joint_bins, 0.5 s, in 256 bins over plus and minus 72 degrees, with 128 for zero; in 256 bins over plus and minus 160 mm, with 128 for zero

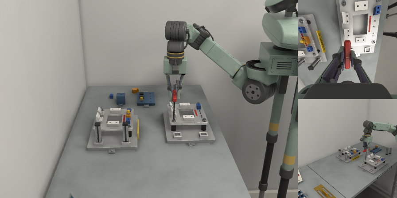R joints 38 117 -64 109 -56 103 -11, 573 172 166, 0 0 -100, -100 -5 0, 14. Torso joints 569. Base. Camera 527 1350 669, 11 -91 -40, -99 -12 -1

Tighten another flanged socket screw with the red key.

128 128 128 128 128 128 232 0 128 128 128 128
